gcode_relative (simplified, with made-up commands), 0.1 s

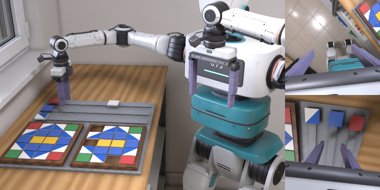R 341 -644 66, 0 1 -100, -82 -57 -1, 57. L 295 79 283, 0 0 -100, 0 -100 0, 128. Base. Camera 1230 681 787, -66 -63 -41, -68 73 -2

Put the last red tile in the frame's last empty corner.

T1 G91 G1 X-2.5 Y-22.4 Z-0.9
